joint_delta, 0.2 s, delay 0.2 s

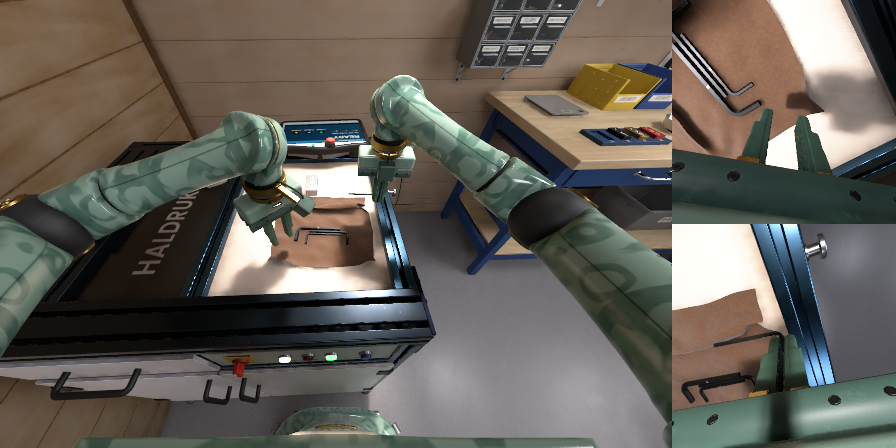R joints 81 15 -60 74 118 -138 106, 572 -102 963, 0 1 -100, -5 -100 -1, 4. L joints 83 31 -72 108 126 -130 -18, 457 117 954, 0 0 -100, -67 74 0, 26. Torso joints 294. Base. Head 0 49. Camera 162 0 1327, 66 0 -75, 0 -100 0

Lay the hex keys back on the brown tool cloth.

R496501461572518517569502 L529528465528500544648500 B500500500 E500500
